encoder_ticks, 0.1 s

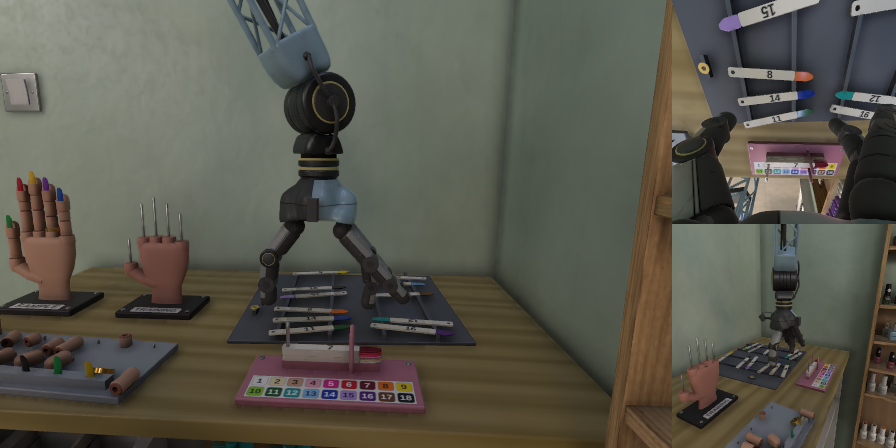R joints 34 45 -21 110 28 31 32, 449 -479 69, -1 0 -100, -28 -96 0, 129, tips 0 -78 177, 30 120 162, 0 74 179, -30 124 158. Torso joints 541. Base. Camera -134 -397 284, 97 -18 -18, -18 -98 0
2439,2561,1812,3299,2371,2398,2406,129,0,-78,177,30,120,162,0,74,179,-30,124,158,541,0,0,2048

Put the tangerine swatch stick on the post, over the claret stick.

2412,2587,1811,3253,2377,2417,2445,133,0,-79,176,30,125,158,0,77,178,-30,124,157,541,0,0,2048
